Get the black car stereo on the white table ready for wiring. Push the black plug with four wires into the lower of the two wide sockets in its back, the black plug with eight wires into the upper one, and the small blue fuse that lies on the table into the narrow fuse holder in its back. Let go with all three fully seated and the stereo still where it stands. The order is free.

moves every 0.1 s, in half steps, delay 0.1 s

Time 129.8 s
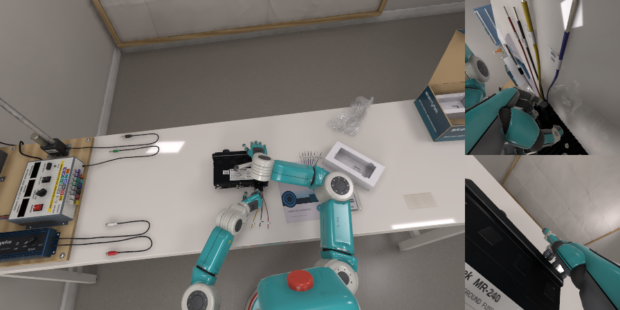C561 R504693352490598517503483598000t543563553i515554569m503559574r491554570l479546560e558671312 L502701322491555583401490497020t510490582i510449583m504471549r493474544l486474540e470679245

Rm500491499r500494499
R501500492m500490499r500494499 L500498503i498497499
R500500490r500494499 L501498504
R500502490500500500500m500489498r500493498 L501498504i498497500
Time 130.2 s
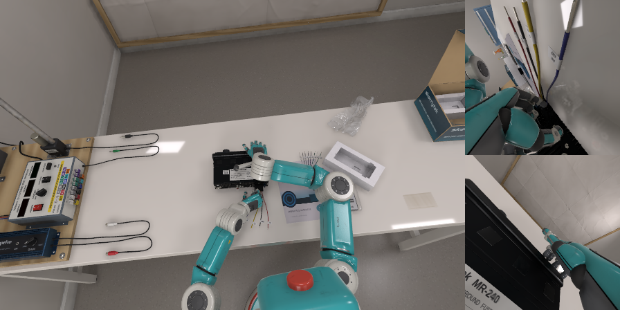C561 R504693352490598517503483598000t543563553i515553569m504559574r491554570l479546560e558671312 L502701322492555583401490497020t510490582i510449583m504471549r493474544l486474540e470679245

R500502490m500489498 L501498504
R499502488r500493498
R501502487m500488498 L501500504
Rm499487497
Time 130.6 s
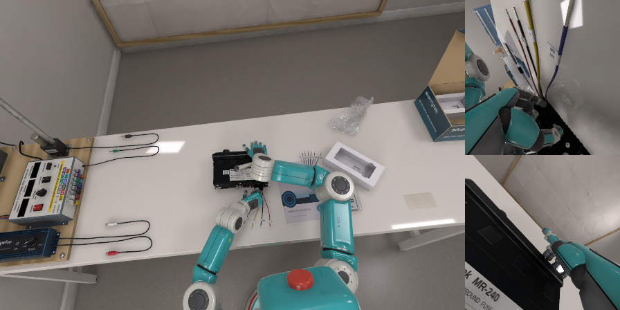C561 R504693351490598518503483598000t543563553i515553569m504559574r491554570l479546560e558671312 L502701323492555583401490497020t510490582i510449582m504471549r493474544l486474540e470679245

R500502490m499486497r501491497 Li498496501
Rm499485496
Rm500484496
Ri500498500m500483495r500490497 L500500503i497495500
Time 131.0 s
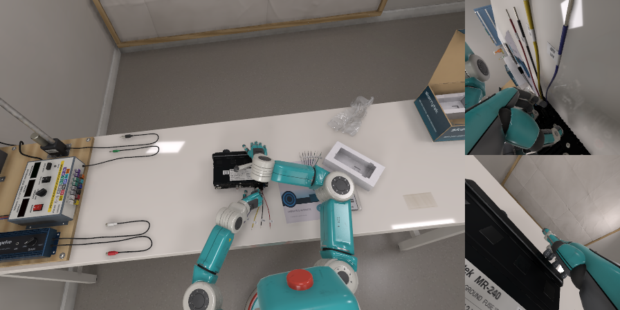C561 R504693351490598518503483598000t543563553i515554569m503560574r492554570l479546560e558671312 L502701323492555583401490497020t510490582i510449583m504471549r493474544l486474540e470679245

hold
Rm500482494r500489496
Ri500498499 L501500504
R499502488m499481494 Li497495500
R501502487m499481494r500489496 L500500507i497494501e513498508
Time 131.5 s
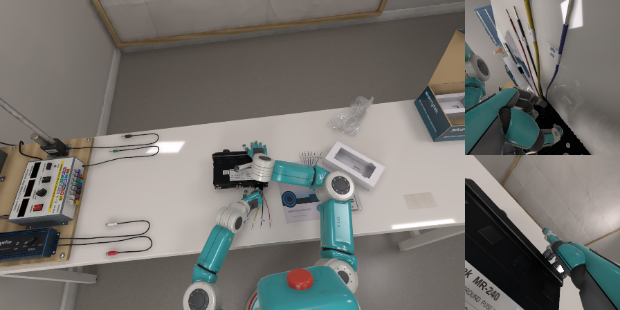C561 R504693351490598518503483598000t543563553i515553569m504559574r491553570l479546560e558671312 L502701323492555583401490497020t510490582i510449582m504471549r493474544l486474540e470679245

R501502487m500481493 L499500508e513494508
R501502487i500498500m500480493 L499500508i496493501
Rr501488496 L500502510
R499504486 L499502513
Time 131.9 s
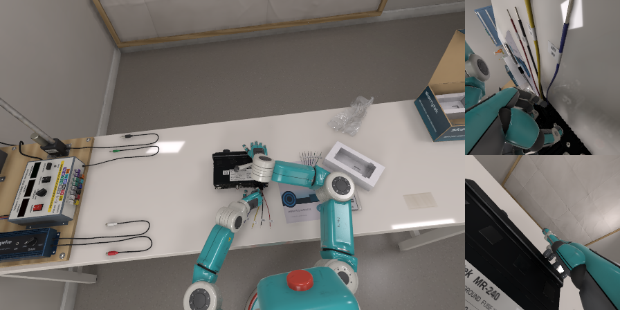C561 R504692351490598518503482598000t543563553i515553569m503559574r491553570l479546560e559671312 L502700323492556583401490498020t510490582i511449583m504471549r493474544l486474540e471678246

Ri500498501m500479492r501488495 Li495492500
hold
Li495492499
Rr501488495
